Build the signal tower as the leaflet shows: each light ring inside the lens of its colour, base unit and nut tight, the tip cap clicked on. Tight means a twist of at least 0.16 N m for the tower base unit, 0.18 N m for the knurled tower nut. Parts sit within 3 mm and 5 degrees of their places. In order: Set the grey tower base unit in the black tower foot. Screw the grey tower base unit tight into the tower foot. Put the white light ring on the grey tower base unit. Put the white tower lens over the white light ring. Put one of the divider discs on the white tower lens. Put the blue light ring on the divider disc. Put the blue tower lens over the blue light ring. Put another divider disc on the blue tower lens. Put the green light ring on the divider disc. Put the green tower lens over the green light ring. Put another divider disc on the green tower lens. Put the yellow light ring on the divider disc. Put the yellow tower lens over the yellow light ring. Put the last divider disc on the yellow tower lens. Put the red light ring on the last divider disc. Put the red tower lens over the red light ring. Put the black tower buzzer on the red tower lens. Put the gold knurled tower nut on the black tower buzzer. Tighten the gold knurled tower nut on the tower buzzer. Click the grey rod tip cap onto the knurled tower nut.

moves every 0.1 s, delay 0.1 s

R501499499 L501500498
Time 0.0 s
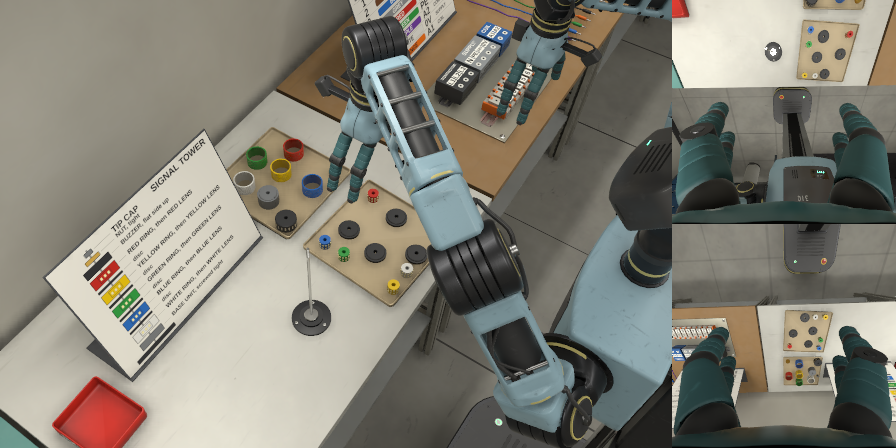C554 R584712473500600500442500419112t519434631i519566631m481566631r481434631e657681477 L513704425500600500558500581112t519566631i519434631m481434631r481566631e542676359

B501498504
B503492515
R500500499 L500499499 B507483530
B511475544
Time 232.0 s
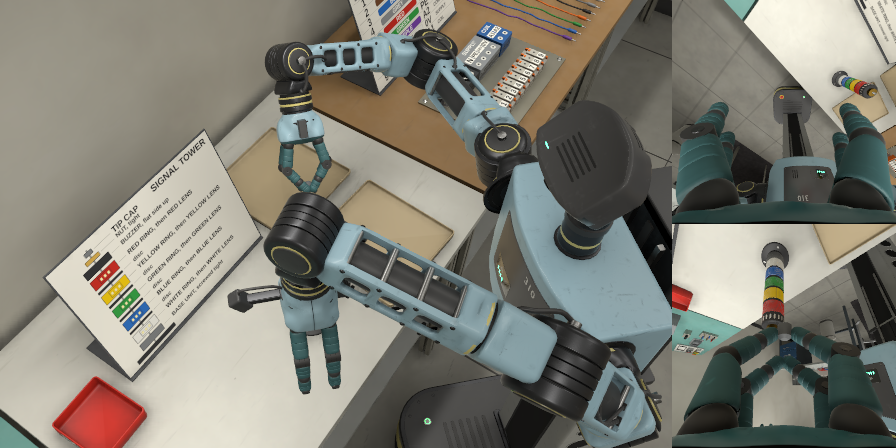C554 R489751446519577439596500530011t518488631i519514631m481505631r481493631e540734513 L493704352501600500481500598112t519566631i519434631m481434631r481566631e561676328

R502501442499491500500
R501503453
R501503466
R501502480
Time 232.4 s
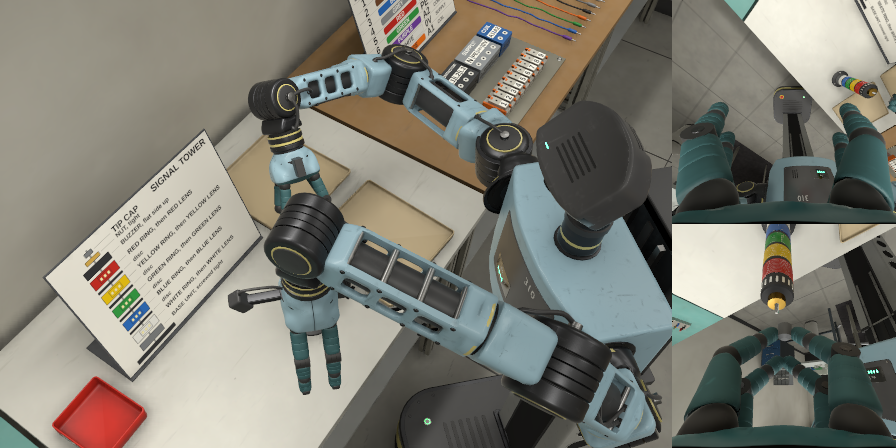C554 R489752428526577442592499540011t518488631i519514631m481505631r481493631e530735506 L493704352500600500481500598112t519566631i519434631m481434631r481566631e561676328

hold
Ri500495498m500496498r500504498
hold
R501499499
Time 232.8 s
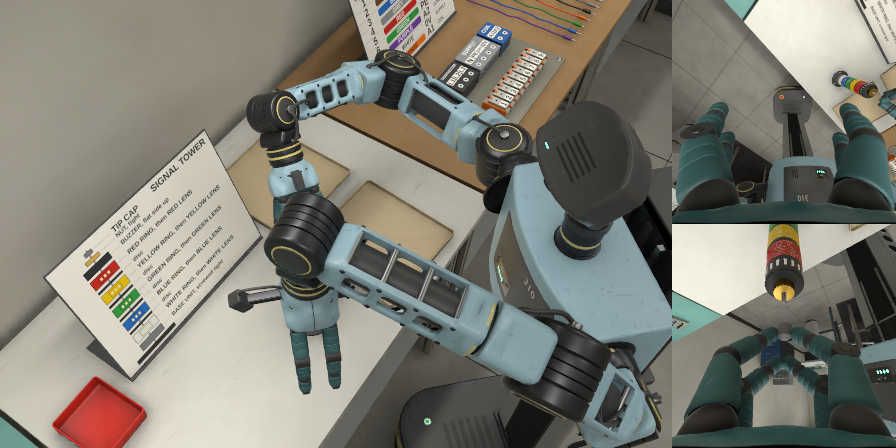C554 R489752425526577441592500540011t518488631i519515631m481505631r481493631e530735505 L493704352500600500481500598112t519566631i519434631m481434631r481566631e561676328

hold
R501502499
R501506499
R501509499
R501510499
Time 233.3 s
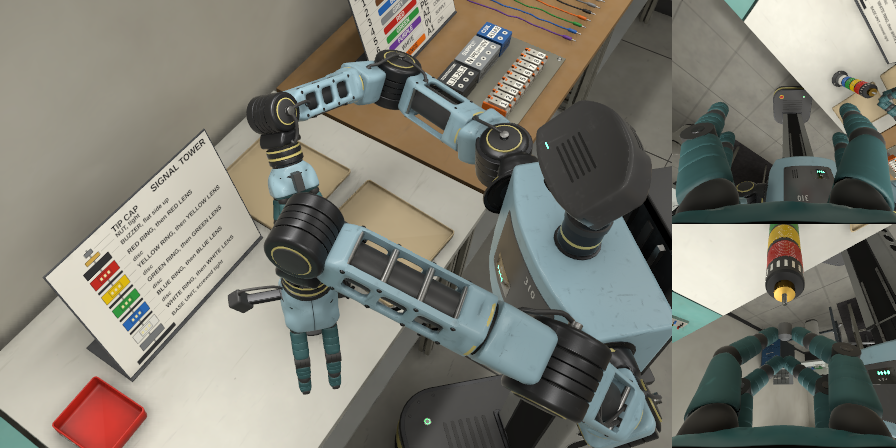C554 R489754425526576441592500540011t518488631i519515631m481505631r481493630e530736505 L493704352501600500481500598112t519566631i519434631m481434631r481566631e561676328

R501510499
R502510500
R502510500
R502510500
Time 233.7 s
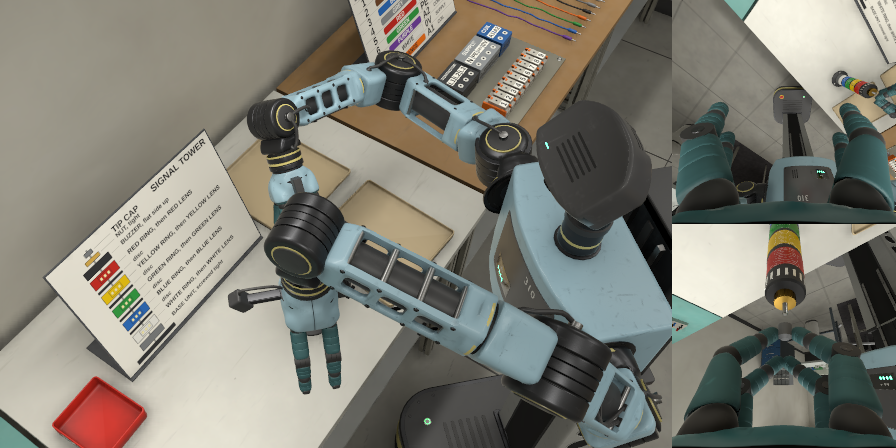C554 R489757425526576441592500540011t518488631i519515631m481505631r481493630e530737506 L493704352501600500481500598112t519566631i519434631m481434631r481566631e561676328

R501510499
R501509499
R501509499
R501508499
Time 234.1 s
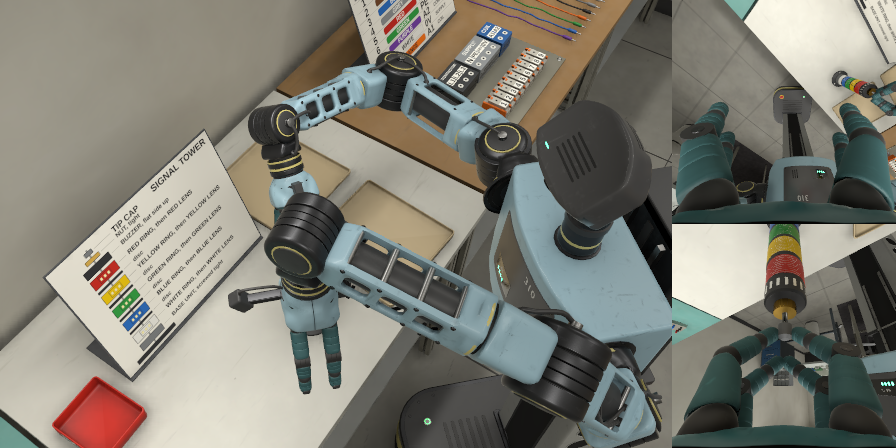C554 R489760425526576441592500540011t518488631i519515631m481505631r481493630e531738506 L493704352501600500481500598112t519566631i519434631m481434631r481566631e561676328

hold
hold
hold
hold
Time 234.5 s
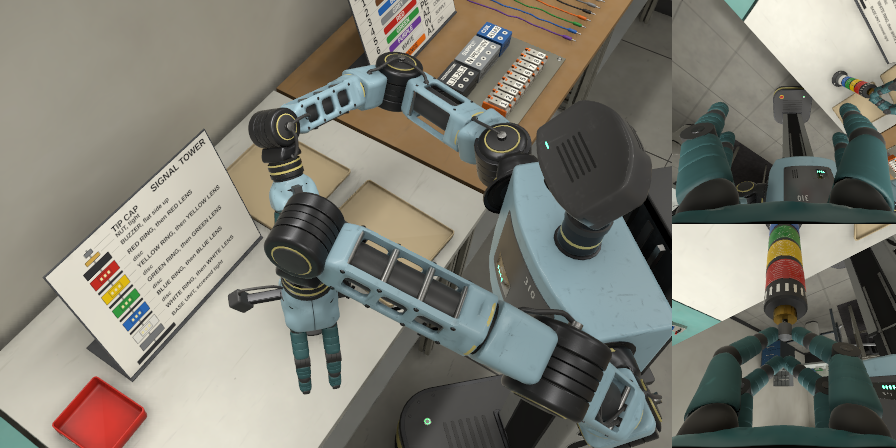C554 R489762425526576441592500540011t518488631i519515631m481505631r481493630e531738506 L493704352500600500481500598112t519566631i519434631m481434631r481566631e561676328

Rt500506497i500490496m500491496r500508496
Rt500509496i500485494m500487493r500513494
R502501499m500486493r500513494
R502503499i500485494r500513494
R502505500
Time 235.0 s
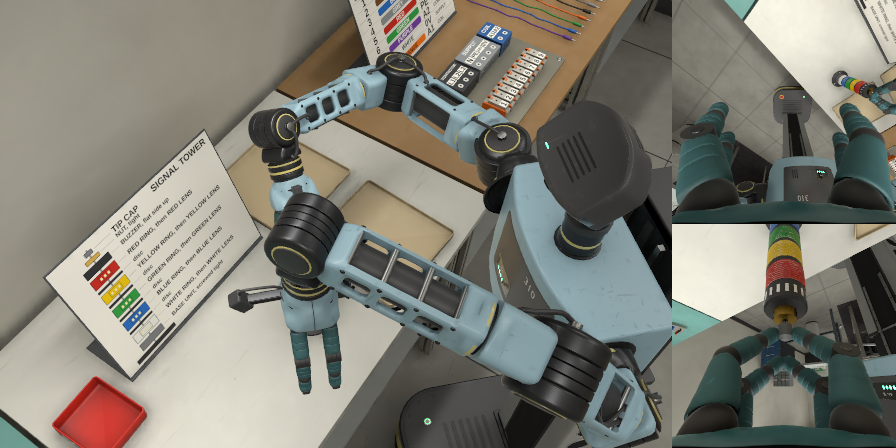C554 R489762425526576441592500540009t518489631i519514630m481505630r481493630e531738506 L493704352501600500481500598112t519566631i519434631m481434631r481566631e561676328

R501506500t501510496i500483493m500485492r500515493
Rt501512495i500481491m500482490r500518491
R501504499t501514494i500478489m500479488r500520489
R501501499t500516493i500475488m500477486r500523487
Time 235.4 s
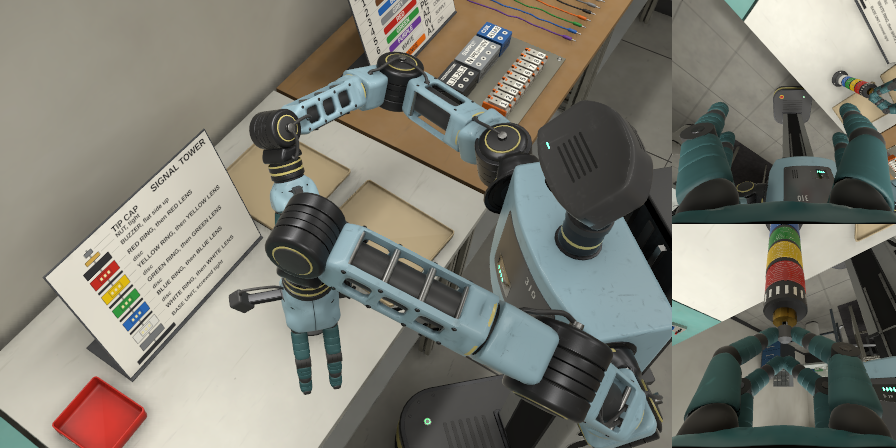C554 R489763425525577441592500540009t518489631i519513630m481504630r481494630e531738506 L493704352500600500481500598112t519566631i519434631m481434631r481566631e561676328

R501498500t500517491i500473485m500474483r500525484
R501496500t500519490i500470483m500472481r500528482
R501495500
R501495500
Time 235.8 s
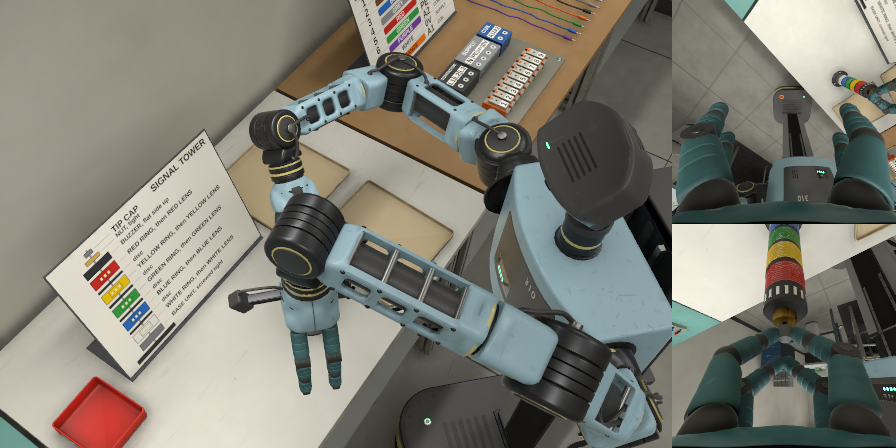C554 R489763425526577441592500540008t518489630i519513630m481504630r481494630e531738506 L493704352501600500481500598112t519566631i519434631m481434631r481566631e561676328

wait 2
R501498500t500514493i500476488m500478487r500521487
R501499500t500505498i500492497m500492496r500508496
Rt500499500i500501500m500501500r500499500
R500498502t500497500i500503500m500503500r500497500
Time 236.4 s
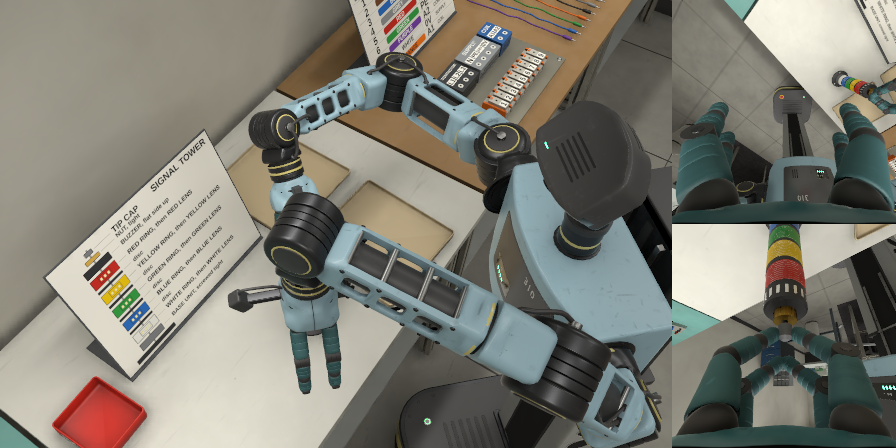C554 R489762425526576441592500540011t518488631i519515631m481505631r481493630e531738506 L493704352500600500481500598112t519566631i519434631m481434631r481566631e561676328

R498493509t500495500i500505500m500505500r500495500
R494487517t500489500i500511500m500515500r500487500
R490477525500503500500t500492500i500508500
R488468529500508500500i500502500
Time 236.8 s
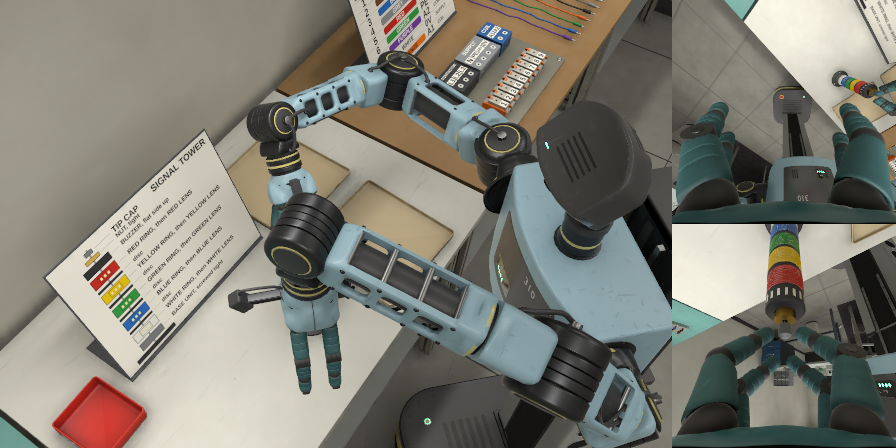C554 R487759429525576441592500539029t518479631i519523631m481516631r481483631e532737507 L493704352500600500481500598112t519566631i519434631m481434631r481566631e561676328

R489458526501517500500m500505500r500495500
R492452520501525500500
R496455512500526500500
R498464506500522500500m500501500
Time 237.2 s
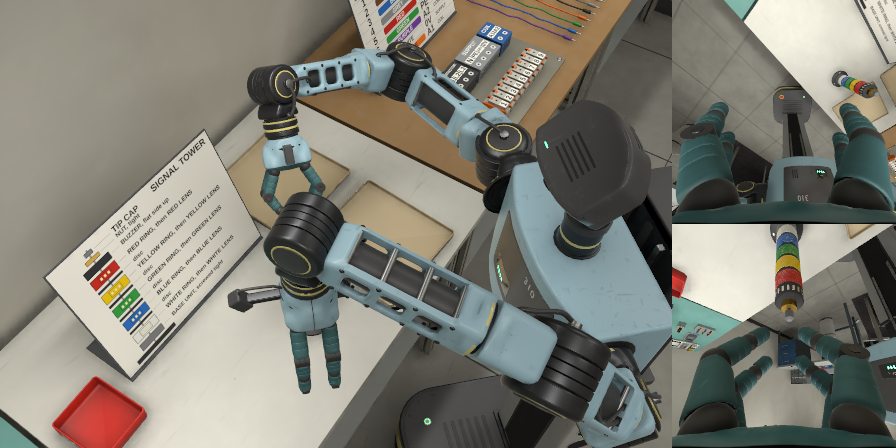C554 R483745437511577437598500518028t518478631i519522631m481521631r481478631e536733510 L493704352501600500481500598112t519566631i519434631m481434631r481566631e561676328

R499477503500514500500
hold
hold
R501499499
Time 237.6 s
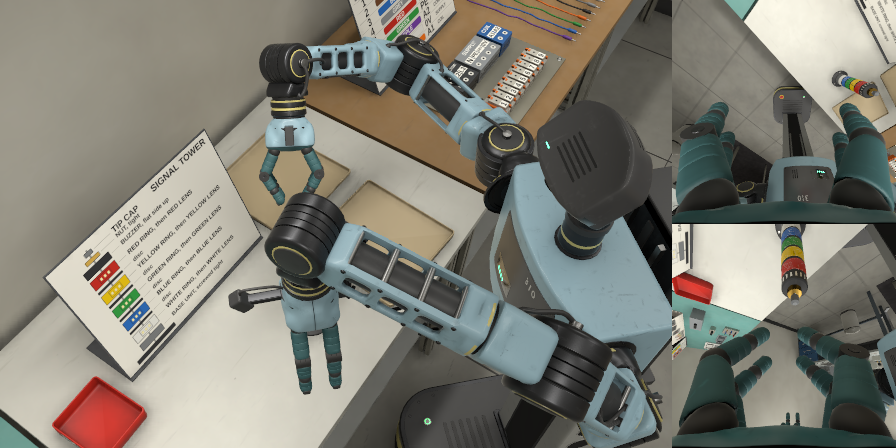C554 R482740438504577436600500506028t518478631i519522631m481522631r481478631e537732511 L493704352501600500481500598112t519566631i519434631m481434631r481566631e561676328

hold
hold
hold
hold
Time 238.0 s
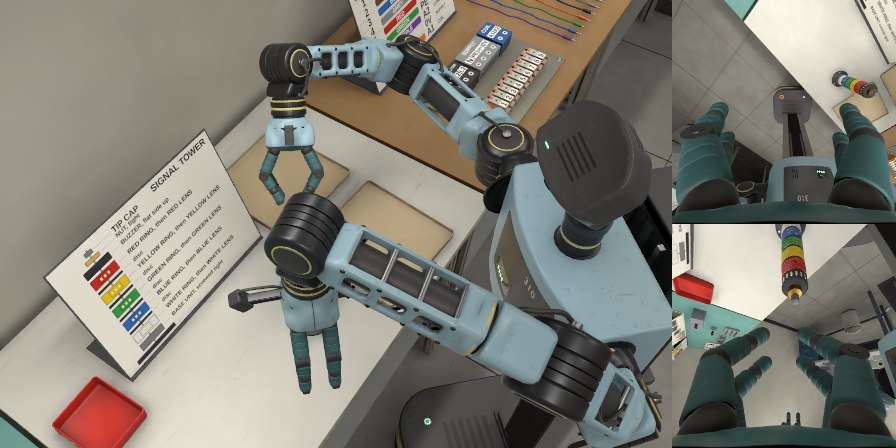C554 R483740438504577436600500506028t518478631i519522631m481522631r481478631e537732511 L493704352500600500481500598112t519566631i519434631m481434631r481566631e561676328

hold
hold
hold
hold
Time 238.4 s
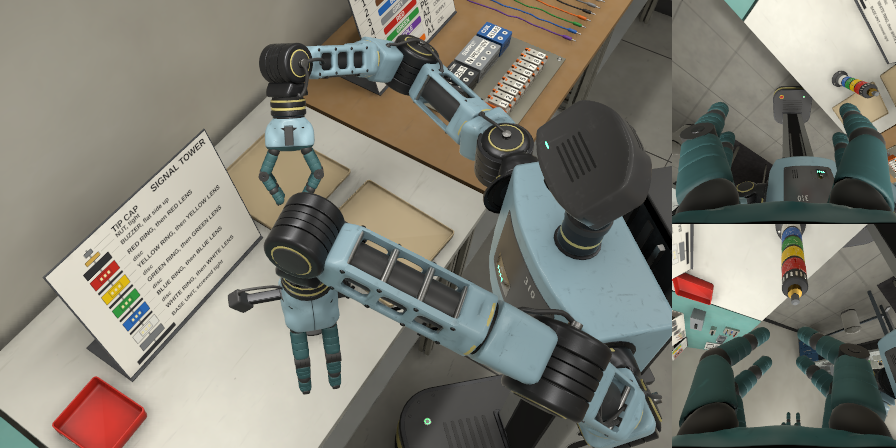C554 R483740438504577436600500506028t518478631i519522631m481522631r481478631e537732511 L493704352501600500481500598112t519566631i519434631m481434631r481566631e561676328

done
